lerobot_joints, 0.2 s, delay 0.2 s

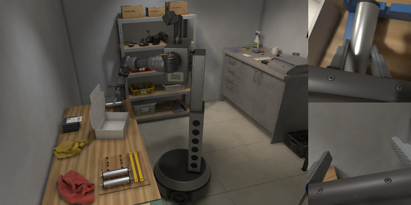R joints 12 70 26 139 -56 -37 -69, 517 -446 534, 100 5 -7, 4 -100 -3, 110. L joints 86 -18 -133 56 -75 -3 10, 596 81 102, 28 45 -85, 40 -86 -32, 37. Torso joints 857. Base. Camera -136 1705 964, 20 -87 -45, -98 -20 -4
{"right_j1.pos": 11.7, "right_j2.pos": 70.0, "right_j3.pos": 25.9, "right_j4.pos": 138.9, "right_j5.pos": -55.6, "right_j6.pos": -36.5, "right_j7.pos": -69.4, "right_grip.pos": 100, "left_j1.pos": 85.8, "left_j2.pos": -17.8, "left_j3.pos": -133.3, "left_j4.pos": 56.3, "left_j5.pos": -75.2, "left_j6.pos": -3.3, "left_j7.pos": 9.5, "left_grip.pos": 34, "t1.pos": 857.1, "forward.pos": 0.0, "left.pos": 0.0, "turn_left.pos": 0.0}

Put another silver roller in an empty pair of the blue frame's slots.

{"right_j1.pos": 11.6, "right_j2.pos": 70.0, "right_j3.pos": 26.1, "right_j4.pos": 138.9, "right_j5.pos": -55.6, "right_j6.pos": -36.5, "right_j7.pos": -69.4, "right_grip.pos": 100, "left_j1.pos": 84.9, "left_j2.pos": -14.9, "left_j3.pos": -133.8, "left_j4.pos": 58.7, "left_j5.pos": -73.7, "left_j6.pos": -5.6, "left_j7.pos": 9.9, "left_grip.pos": 25, "t1.pos": 857.1, "forward.pos": 0.0, "left.pos": 0.0, "turn_left.pos": 0.0}
